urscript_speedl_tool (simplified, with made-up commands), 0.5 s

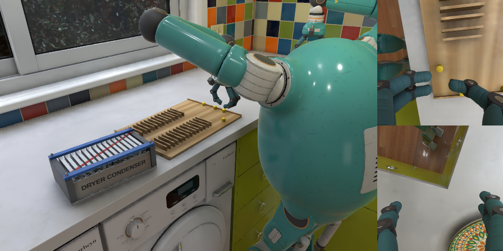R 517 324 1287, -1 100 0, -90 -1 43, 126, tips 0 -75 146, 12 74 147, -12 74 147. L 121 449 1063, 0 100 0, -63 0 77, 24, tips 0 21 129, 12 -20 131, -12 -20 130. Base. Camera 525, -1 45 89, 100 3 0

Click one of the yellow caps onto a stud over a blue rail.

right: speedl(in_tool([0.000, 0.000, 0.000, 0.00, 0.00, 0.00]), a=5)
right: rq_move(0)
right: set_thumb([0.000, 0.000, 0.000])
right: set_index([0.000, 0.000, 0.000])
right: set_middle([0.000, 0.000, 0.000])
left: speedl(in_tool([-0.001, -0.001, 0.099, 0.00, 0.00, 0.00]), a=5)
left: rq_move(206)
left: set_thumb([0.000, 0.000, 0.000])
left: set_index([0.000, 0.000, 0.000])
left: set_middle([0.000, 0.000, 0.000])
set_base([0.000, 0.000, 0.000])
